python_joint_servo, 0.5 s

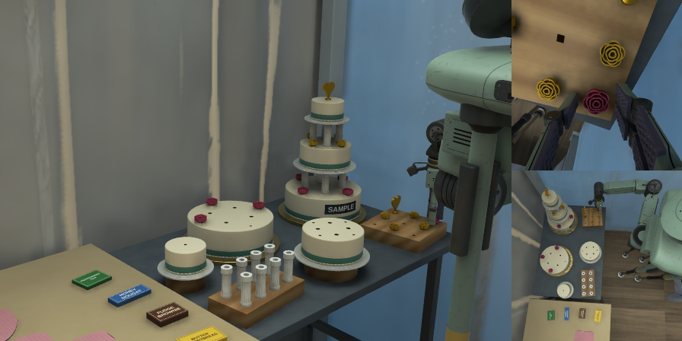R joints 97 98 -93 114 -84 84 -18, 572 -291 58, 0 0 -100, 57 -82 0, 48. Torso joints 611. Base. Camera -648 1083 727, 81 -51 -30, -53 -85 2
arm.servo_j([1.688, 1.705, -1.622, 1.985, -1.470, 1.472, -0.318])
arm.gripper.move(0.048)
torso.move(0.611)
base.move(0.000, 0.000, 0.000)

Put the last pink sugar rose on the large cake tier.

arm.gripper.move(0.030)
